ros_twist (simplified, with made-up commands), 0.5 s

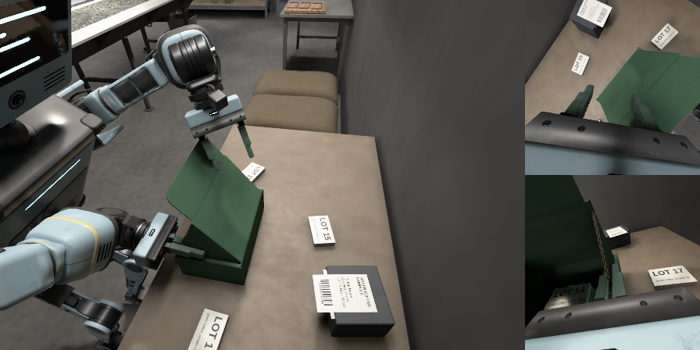R 560 -67 106, 98 1 -20, 1 -100 0, 2. L 609 81 256, 35 -22 -91, -87 -45 -22, 65. Base. Camera 772 -350 625, -16 72 -68, 98 20 -3

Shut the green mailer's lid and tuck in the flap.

right_twist: {linear: {x: 0.000, y: 0.000, z: 0.000}, angular: {x: 0.00, y: 0.00, z: 0.00}}
right_gripper: {position: 0.004}
left_twist: {linear: {x: 0.010, y: -0.088, z: 0.014}, angular: {x: 0.29, y: 0.24, z: -0.58}}
left_gripper: {position: 0.065}
cmd_vel: {linear: {x: 0.000, y: 0.000}, angular: {z: 0.000}}
